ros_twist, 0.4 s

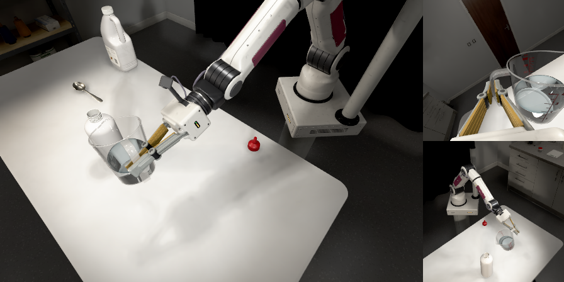R 650 517 273, 72 63 -29, 55 -77 -32, 7. Camera 500 797 691, -2 -63 -78, -100 5 -1

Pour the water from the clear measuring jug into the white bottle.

twist: {linear: {x: 0.065, y: -0.031, z: 0.033}, angular: {x: 0.19, y: 0.13, z: -0.05}}
gripper: {position: 0.000}
